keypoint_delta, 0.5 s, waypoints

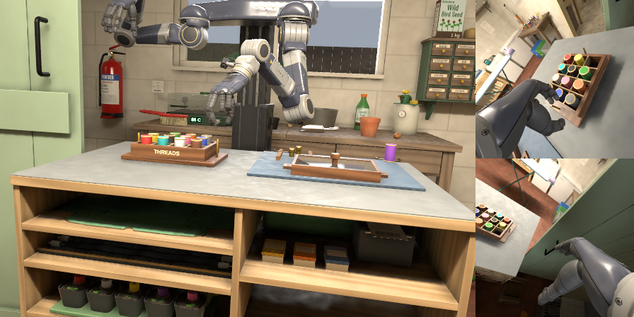R -401 -164 1413, 0 100 0, -36 0 -93, 96, tips 15 -12 123, 21 106 124, 4 106 125, -13 107 122, -28 104 102. L -44 101 1135, -1 100 -1, 70 1 71, 40, tips 15 -19 124, 24 -74 126, 7 -74 125, -10 -40 66, -21 -39 60. Base. Camera 1115, 1 18 98, 100 -5 0

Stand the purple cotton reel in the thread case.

R500500500501500500501500500t500500500 L691506515494499513509500489t500500500i500500500m500500500r500500500l500500500 B500500500
